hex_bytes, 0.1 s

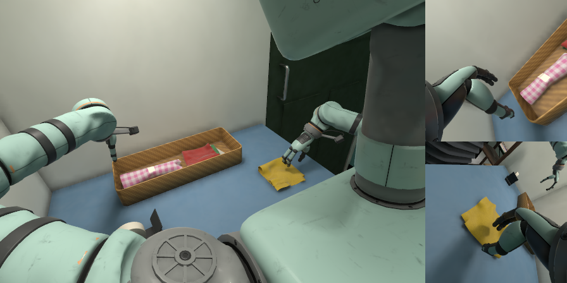R 258 549 647, -12 99 8, -91 -8 -40, 43, tips 13 11 104, 18 67 106, 3 68 105. L -332 368 543, -15 98 12, 42 17 -89, 68, tips 13 1 105, 18 -80 105, 3 -80 105. Base. Camera 1370, -5 56 83, 100 8 0

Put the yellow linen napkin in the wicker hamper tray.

8057FE818800800800759800800800800800800800800800800800800800800800259800800800800800800800800800800800800
